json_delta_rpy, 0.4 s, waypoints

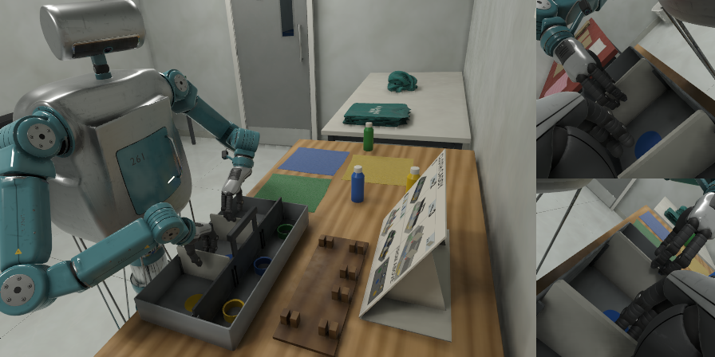R 306 -80 84, -1 7 -100, 3 100 7, 27, tips 15 26 124, 21 67 126, 4 67 125. L 311 98 114, 2 -6 -100, -5 100 -6, 48, tips 15 -15 124, 21 -78 125, 4 -79 125. Base. Camera 820 -680 678, -40 80 -45, 91 40 -9

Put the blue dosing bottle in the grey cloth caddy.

{"right": {"position": {"x": 0.1, "y": 0.0, "z": 14.2}, "thumb": {"thumb_x": 0.1, "thumb_y": -0.3, "thumb_z": -0.8}, "index": {"index_x": 0.0, "index_y": -0.1, "index_z": 0.0}, "middle": {"middle_x": 0.0, "middle_y": 0.1, "middle_z": 0.0}}, "left": {"position": {"x": 52.7, "y": 141.7, "z": 45.4}, "rotation": {"roll": 0.4, "pitch": 0.9, "yaw": 28.1}, "thumb": {"thumb_x": 0.1, "thumb_y": 0.0, "thumb_z": 0.0}, "index": {"index_x": 0.0, "index_y": -0.1, "index_z": 0.0}, "middle": {"middle_x": 0.0, "middle_y": -0.1, "middle_z": 0.0}}, "base": {"forward": 0.0, "left": 0.1, "turn_left": 0.0}}
